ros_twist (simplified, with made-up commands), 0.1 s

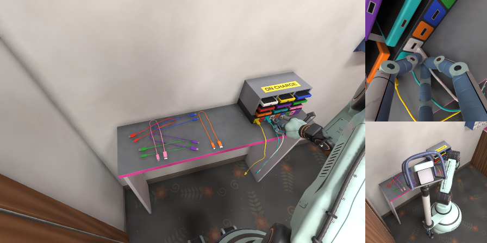R 432 -416 874, 79 -2 -62, -61 -11 -78, 3, tips 0 -16 150, 5 4 145, -6 2 146. Base. Head -15 50. Camera 47 190 1524, 62 -17 -77, -26 -97 0

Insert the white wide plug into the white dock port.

twist: {linear: {x: 0.014, y: 0.002, z: -0.001}, angular: {x: 0.00, y: 0.00, z: 0.00}}
gripper: {position: 0.005}
thumb: {thumb_x: 0.000, thumb_y: 0.000, thumb_z: 0.000}
index: {index_x: 0.000, index_y: 0.000, index_z: 0.000}
middle: {middle_x: 0.000, middle_y: 0.000, middle_z: 0.000}
cmd_vel: {linear: {x: 0.000, y: 0.000}, angular: {z: 0.00}}
head: {pan: 0.00, tilt: 0.00}
